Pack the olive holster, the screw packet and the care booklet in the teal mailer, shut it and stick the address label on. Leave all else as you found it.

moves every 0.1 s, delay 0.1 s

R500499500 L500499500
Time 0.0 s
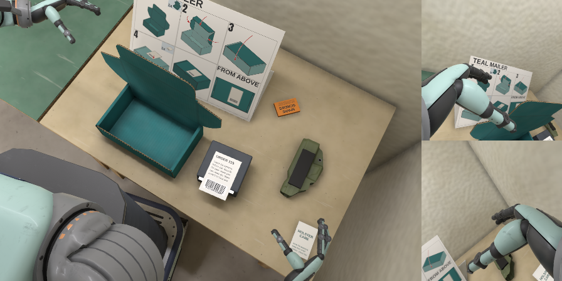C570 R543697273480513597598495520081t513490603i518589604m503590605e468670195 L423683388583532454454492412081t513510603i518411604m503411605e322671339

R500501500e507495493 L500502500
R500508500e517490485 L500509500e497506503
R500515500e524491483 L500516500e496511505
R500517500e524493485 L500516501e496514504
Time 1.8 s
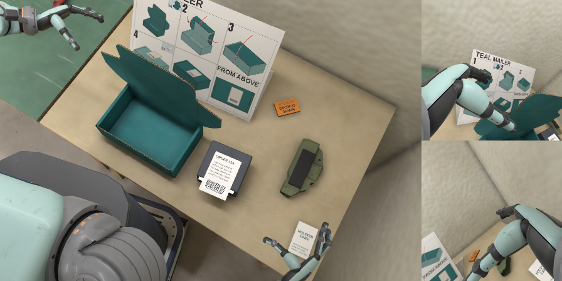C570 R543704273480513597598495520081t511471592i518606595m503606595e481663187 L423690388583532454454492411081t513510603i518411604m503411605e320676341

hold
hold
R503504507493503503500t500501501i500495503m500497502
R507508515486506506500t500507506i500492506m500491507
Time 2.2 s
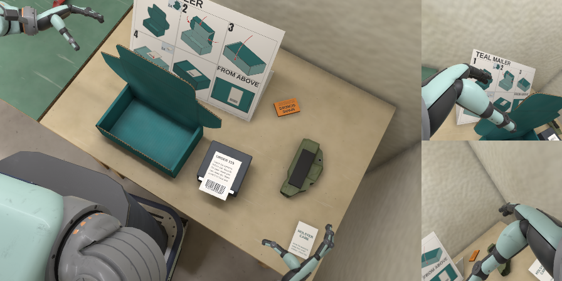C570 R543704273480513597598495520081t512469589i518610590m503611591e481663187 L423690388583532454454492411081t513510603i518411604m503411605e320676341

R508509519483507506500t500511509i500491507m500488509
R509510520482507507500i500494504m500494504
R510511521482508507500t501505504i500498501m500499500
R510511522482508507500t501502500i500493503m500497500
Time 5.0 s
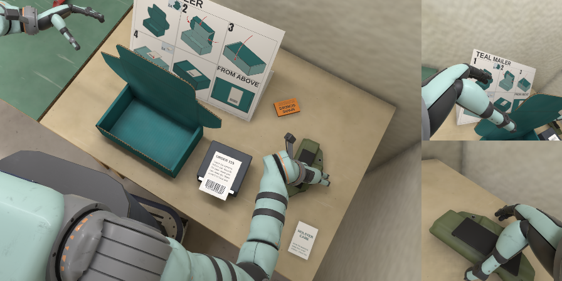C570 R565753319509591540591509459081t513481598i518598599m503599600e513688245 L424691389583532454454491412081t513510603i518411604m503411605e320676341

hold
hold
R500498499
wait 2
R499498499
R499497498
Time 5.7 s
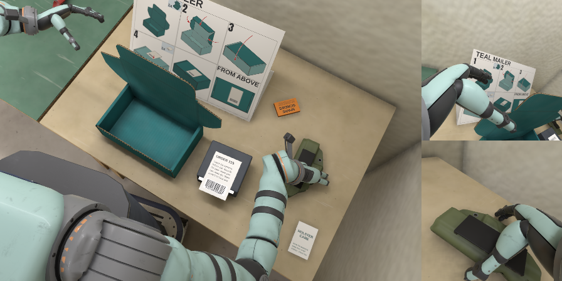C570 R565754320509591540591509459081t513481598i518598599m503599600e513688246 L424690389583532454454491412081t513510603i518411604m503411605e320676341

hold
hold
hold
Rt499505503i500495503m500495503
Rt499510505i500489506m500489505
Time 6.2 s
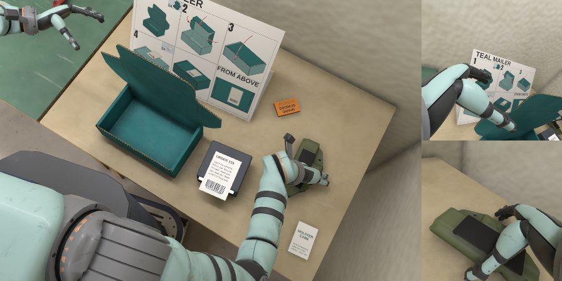C570 R565754319509591540591509459081t513481598i518598599m503598600e513688246 L424690388583532454454491412081t513510603i518411604m503411605e320676341

Rt500510505i500488506m500488505
Ri500488504m500489503
Rt500506502i500490501m500491501
Rt500497498i500503499m500488500
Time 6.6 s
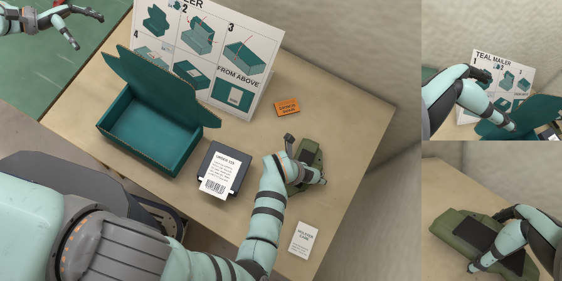C570 R565754319509591540591509459081t513489603i518586605m503585605e513688246 L424690388583532454454491412081t513510603i518411604m503411605e320676341

Rt500503501i500496501m500499500
Rt500514503i500490502m500499500
Rt501526505i500482503m500497501
Rt501527503i499483502m500493500
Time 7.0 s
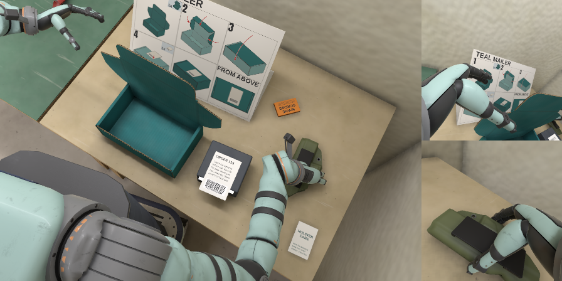C570 R565754319509591540591509459081t513489603i518584605m503583605e513688246 L424690389583532454454491412081t513510603i518411604m503411605e320676341

Rt501526504i499480502m500487500
Rt500528504i499477501
R500490499e504496497
R499474499m500489500e506494491
R491462497501496501500e505492480
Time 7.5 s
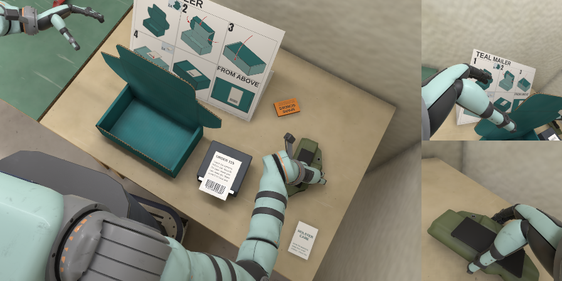C570 R565752319509591540591509459081t512489603i517582605m503582606e513688245 L424691389583532454454491412081t513510603i518411604m503411605e320676341

R477459493502490503500e504489468
R466461489504484504500e504484461
R459467487505481505500e504479459
R456471487504479506500
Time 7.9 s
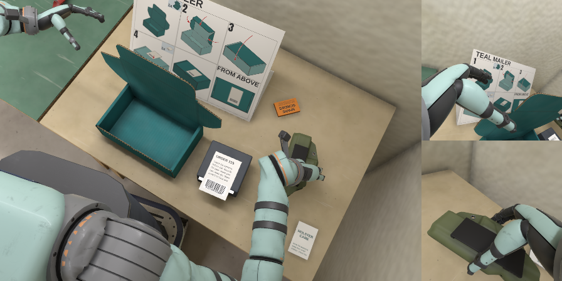C570 R556736317500590544595513472081t512489603i517582605m503582606e515683232 L424691389583532454454491412081t513510603i518411604m503411605e320676341

R455474488504478506500
R453477490504477506500
R452480492504476507500t502530504i500480500e509470476
R451484495503475508500
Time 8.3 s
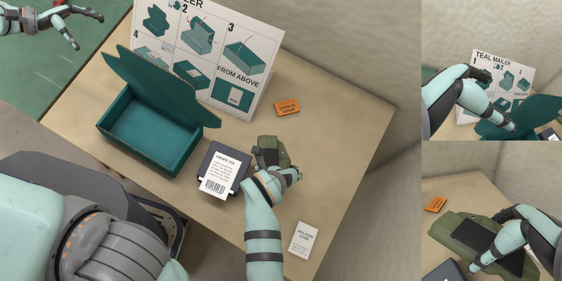C570 R536725312479586546598521505081t512489603i517582605m503582606e517672217 L424690388583532454454491412081t513510603i518411604m503411605e320676341

R451488498501474507500
R452492502500474507500
R452496506499474507500
R452498511499475505500
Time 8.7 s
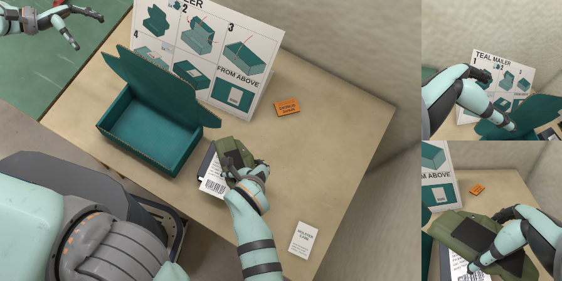C570 R514720311455582535587530540081t512489603i518583605m503582606e522663214 L424690388583532454454491412081t513510603i518411604m503411605e320676341

R451498516500477502500
R451498521501480499500
R451498526502483497500
R453498529503486496500
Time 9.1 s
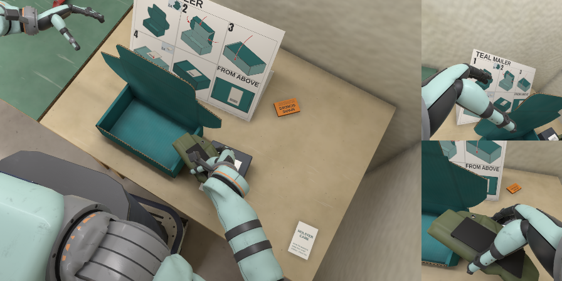C570 R493720318444581518568532566081t513489603i518583605m503582606e525668224 L424691388583532454454491411081t513510603i518411604m503411605e320676341

R454498531504488494500
R455497532504489493500
R457497533504491492500
R458498533505492492500
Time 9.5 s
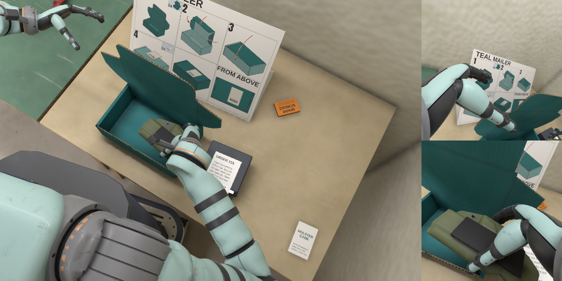C570 R473721331449585511556523579081t513489603i518583605m503582606e518683242 L424691389583532454454491411081t513510603i518411604m503411605e320676341

R458500533505492492500e474521544
R464505528505493493500e478514537
R475512518503495495500
R486512509502497498500
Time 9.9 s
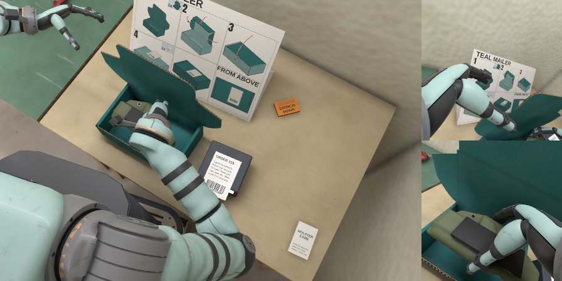C570 R456722346459590512548511587081t513489603i518583605m503582606e507693261 L423691389583532454454491412081t513510603i518411604m503411605e320676341

hold
R500500499
hold
R501499499500500500500
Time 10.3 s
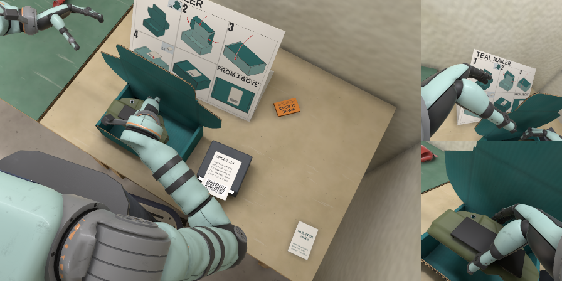C570 R452726348460591512546509588081t513489603i518583605m503582606e504694263 L423690389583532454454491412081t513510603i518411604m503411605e320676341

hold
hold
R501499499
hold
hold
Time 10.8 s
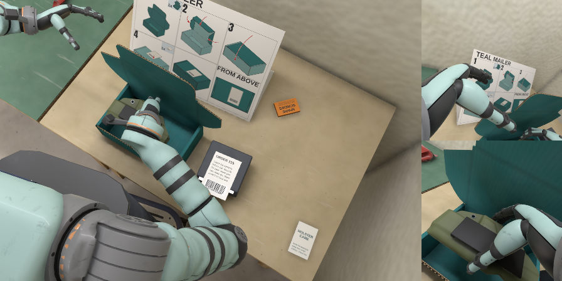C570 R452726349460591512546509588081t513489603i518583605m503582606e504694263 L423691389583532454454491412081t513510603i518411604m503411605e320676341

hold
R500518499
R501537499
R501542499e497501496
R501539498e496501499
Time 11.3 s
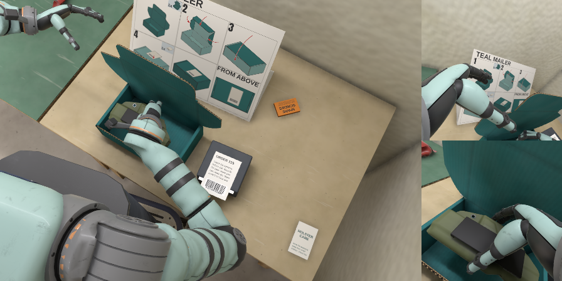C570 R453734349460591512546509588081t513489603i518583605m503582606e503695262 L423691389583532454454491412081t513510603i518411604m503411605e320676341

R500532498e496502500
R500525499
R501518499
R500512499
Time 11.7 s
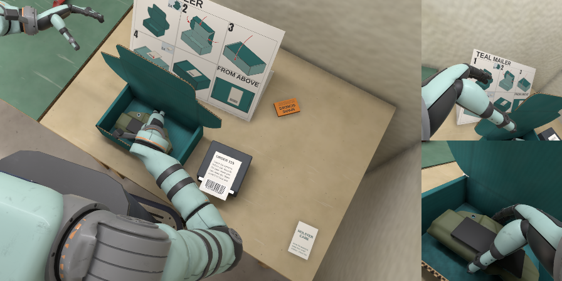C570 R453749349460591512546509588081t513489603i518583605m503582606e502695262 L423691389583532454454491412081t513510603i518411604m503411605e320676341

R500505499
hold
R500499499
hold
hold
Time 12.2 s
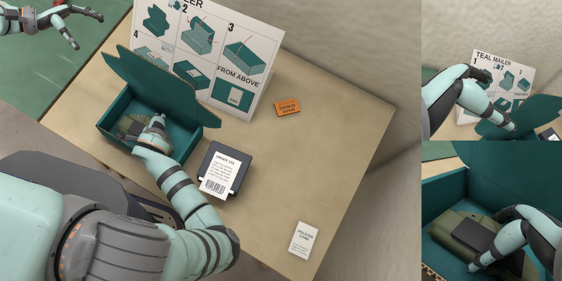C570 R453753348460591512546509588081t513489603i518583605m503582606e501696262 L423691389583532454454491412081t513510603i518411604m503411605e320676341

hold
Rt501515504i499490502m500495500
Rt500501500i500500501m500499500
Rt500499500i500501500m500501500
Rt500499499i500501499m500502500
Rt500499499i500502499m500502500
Rt500497499i500503500m500503500
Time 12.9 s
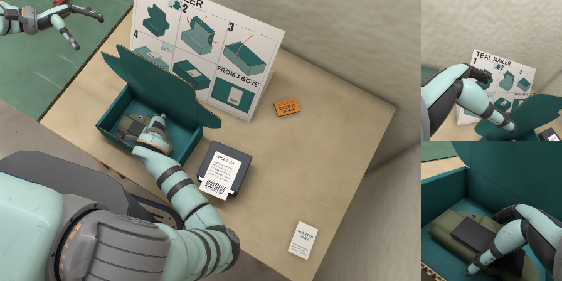C570 R453753348460591512546509588081t513486602i518585604m503584605e501696262 L423691389583532454454491412081t513510603i518411604m503411605e320676341

Rt499492496i500510497m500510498
Rt500495497m500510497
Rt500498498
Rt500502501i500502499
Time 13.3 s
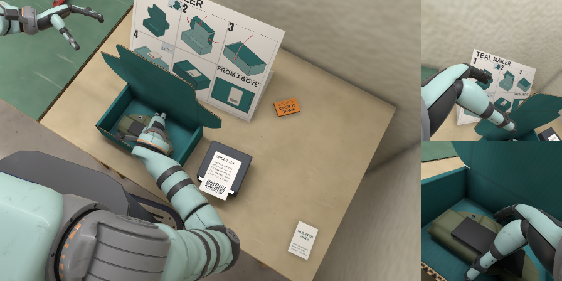C570 R453753348460591512546509588081t513480598i518594602m503593603e501696262 L423691389583532454454491412081t513510603i518411604m503411605e320676341

Rt500504502
Ri500499500
Rt500502500
hold
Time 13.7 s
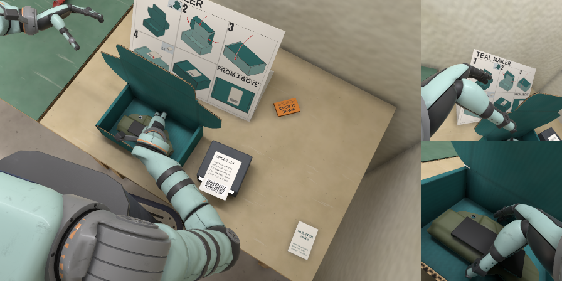C570 R453753348460591512546509588081t513484600i518594601m503595603e501696262 L423691389583532454454491412081t513510603i518411604m503411605e320676341

R502490498
R504474498
R511463492500498499500
R521460482501495496500e531483487
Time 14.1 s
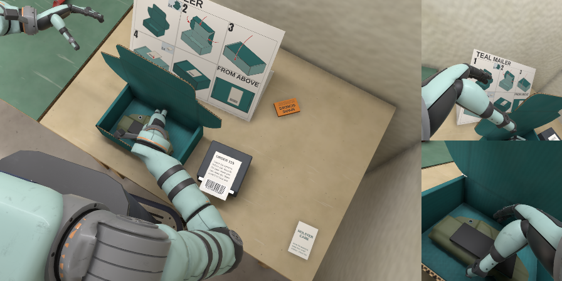C570 R454745348460591512546509588081t513485600i518594601m503595603e502695261 L423691389583532454454491412081t513510603i518411604m503411605e320676341

R531465472502491493500
R537473465502488492500
R540479463502487491500
R541484462501486490500
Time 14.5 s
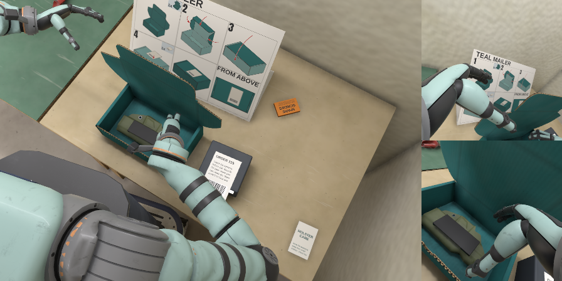C570 R468732335469594510534502594081t513485600i518594601m503595603e518685252 L423691389583532454454491412081t513510603i518411604m503411605e320676341

R543486463501486490500e539445474
R545486466501486490500
R548487470500486489500
R551487475500486488500
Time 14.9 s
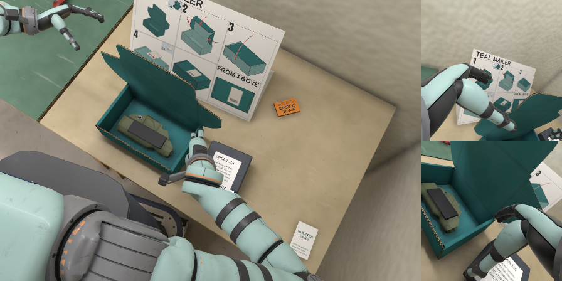C570 R488726320482598506513496599081t513485600i518594601m503595603e534662240 L424691388583532454454491412081t513510603i518411604m503411605e320676341

R552488480499486488500
R553489486498486488500
R555490492498487488500
R555491498498488487500
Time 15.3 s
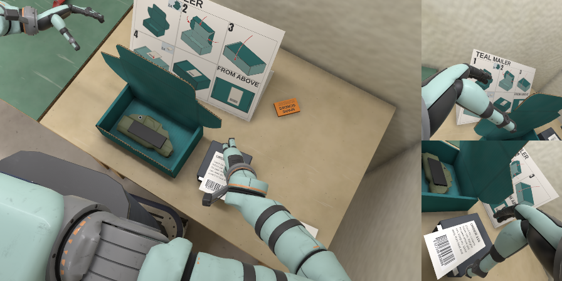C570 R512722313499600503491497600081t513485600i518594601m503595603e541636236 L424690388583532454454491412081t513510603i518411604m503411605e320676341

R553495508499489486500
R549499520501490485500
R542504531503492484500
R533509541504495484500
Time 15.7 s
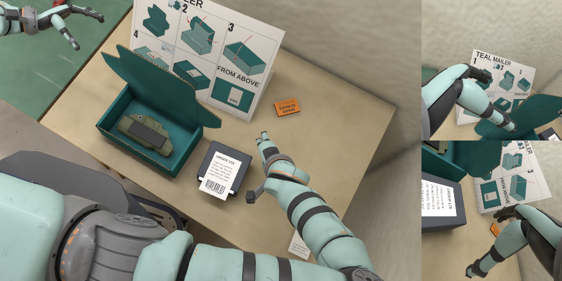C570 R535721319520598505475501597081t513485600i518594601m503595603e543626241 L424691388583532454454491411081t513510603i518411604m503411605e320676341

R523513548505498484500
R515515552507499485500e497543528
R511516553508500486500e493544530
R509517553508500487500e488546531
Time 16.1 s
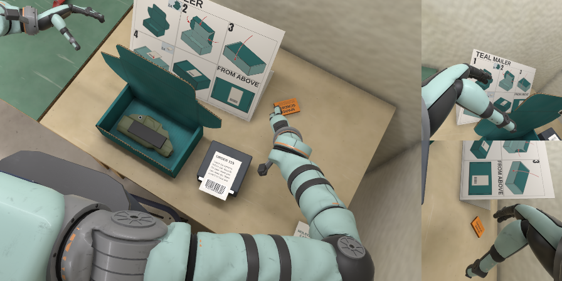C570 R546727340540591513471499596081t513485600i518594601m503595603e543640253 L424690389583532454454491411081t513510603i518411604m503411605e320676341

R509520551508500488500
R509522549507501488500
R509525539506501491500
R509526524504500495500
